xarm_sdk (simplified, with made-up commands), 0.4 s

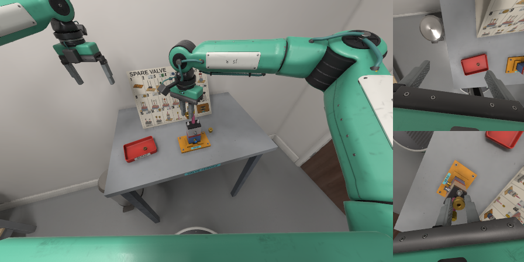R 552 31 198, 0 0 -100, 51 86 0, 24. L 625 378 302, 0 0 -100, 0 -100 0, 110. Camera 136 1 529, 69 -1 -72, -1 -100 0
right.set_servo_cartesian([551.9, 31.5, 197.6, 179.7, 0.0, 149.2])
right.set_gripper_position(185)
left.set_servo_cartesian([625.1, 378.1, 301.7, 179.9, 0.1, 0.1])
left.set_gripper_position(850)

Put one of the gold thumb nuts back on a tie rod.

right.set_servo_cartesian([552.7, 32.0, 190.4, 179.7, 0.0, 149.1])
right.set_gripper_position(138)
left.set_servo_cartesian([625.1, 377.9, 301.8, 180.0, 0.1, 0.1])
